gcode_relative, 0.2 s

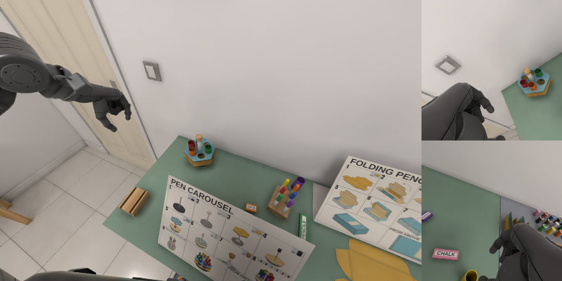R -135 -854 213, 19 -11 -98, -56 -83 -2, 25, tips 15 19 124, 15 75 125, 6 44 74, -10 40 66, -21 39 60. L 397 304 403, 0 0 -100, -97 26 0, 25, tips 15 -19 124, 15 -75 125, 7 -43 74, -10 -40 66, -21 -39 59. Base. Head 5 46. Camera 67 6 689, 69 6 -72, 9 -100 0

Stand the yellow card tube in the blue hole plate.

T1 G91 G1 X-3.1 Y-3.7 Z-48.4 A-0.4 B0.0 C-0.7 S25.4
T2 G91 G1 X0.0 Y-0.4 Z0.1 A0.0 B0.0 C0.0 S25.3
